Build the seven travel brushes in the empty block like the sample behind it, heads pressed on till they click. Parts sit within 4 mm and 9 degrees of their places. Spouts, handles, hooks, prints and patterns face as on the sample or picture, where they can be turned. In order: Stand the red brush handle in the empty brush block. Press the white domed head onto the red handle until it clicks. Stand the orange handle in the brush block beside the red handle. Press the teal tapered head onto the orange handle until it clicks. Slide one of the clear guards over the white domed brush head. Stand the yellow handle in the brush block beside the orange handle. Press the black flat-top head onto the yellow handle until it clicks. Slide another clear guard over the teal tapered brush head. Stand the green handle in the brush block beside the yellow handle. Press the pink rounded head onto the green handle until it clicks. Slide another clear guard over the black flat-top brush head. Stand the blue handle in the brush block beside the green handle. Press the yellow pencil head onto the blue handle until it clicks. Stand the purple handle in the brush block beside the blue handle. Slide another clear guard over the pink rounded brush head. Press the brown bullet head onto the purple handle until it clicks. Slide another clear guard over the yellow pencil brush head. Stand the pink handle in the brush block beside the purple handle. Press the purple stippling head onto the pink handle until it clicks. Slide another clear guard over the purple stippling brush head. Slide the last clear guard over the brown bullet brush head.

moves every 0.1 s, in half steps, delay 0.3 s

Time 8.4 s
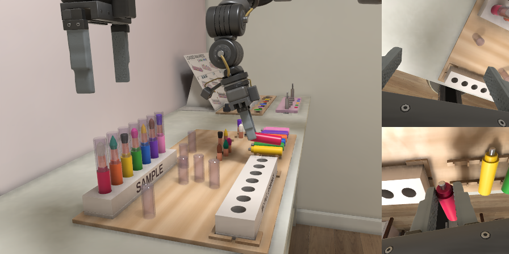C514 R535553453526595484523510597022e547456509 L469509367500600500518500598110e516426327

R484480438488478533500e493492487
R483482436488478533500e491498485
R483480436488478533500
R483482436488478533500
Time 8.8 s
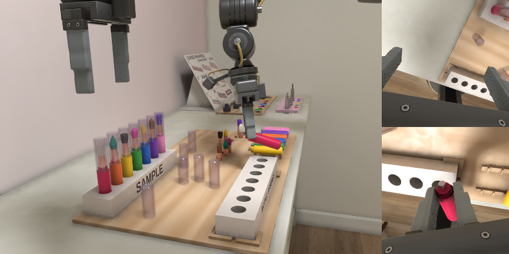C514 R532550441507597479505521598022e546453507 L469509366500600500518500598110e516426327

R483482436488478531500
R483482436486478531500
R483480436486478533500
R484482438488478533500
